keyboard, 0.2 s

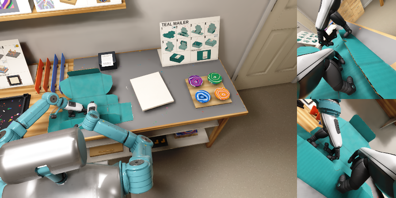R -318 1041 628, -3 97 24, -15 -24 96, 30, tips 18 16 107, 16 78 108, 6 43 74. L -422 1087 643, -3 100 0, -97 -2 -25, 30, tips 15 -16 107, 16 -79 108, 6 -43 74. Base. Camera 1887, 0 82 58, 100 0 0

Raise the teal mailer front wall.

R> a1 f3 w4 thumb -2 -2 1 L> z5
